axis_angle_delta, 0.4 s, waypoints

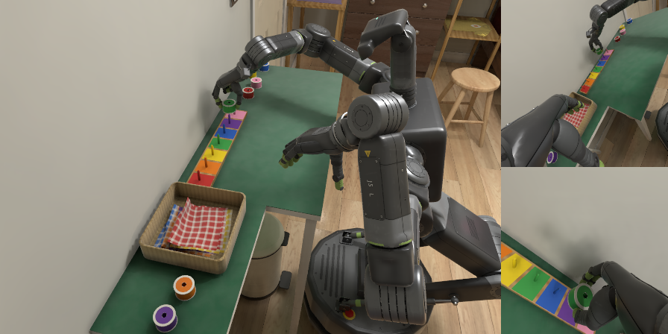R 610 -111 931, 0 0 -100, 100 -3 0, 41, tips 14 17 124, 24 73 125, 7 73 125, -10 43 56, -22 42 51. L 287 336 1083, 0 0 -100, -86 52 0, 96, tips 15 12 123, 21 -106 124, 4 -106 125, -13 -107 122, -28 -104 102. Base. Camera 290 914 1598, 17 -73 -67, -97 -23 -1

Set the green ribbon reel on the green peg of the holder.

right position: 1.1 9.3 -0.6; rotation: 0.72 -0.67 0.17 0.2; gripper: 2.6; thumb: 0.1 1.2 -0.1; index: -0.1 -0.5 -0.1; middle: 0.0 -0.6 -0.2; ring: 0.0 0.0 0.0; little: 0.0 0.0 0.0
left position: 0.0 0.0 0.0; rotation: -0.87 -0.49 -0.02 0.1
base: 0.0 0.0 0.0
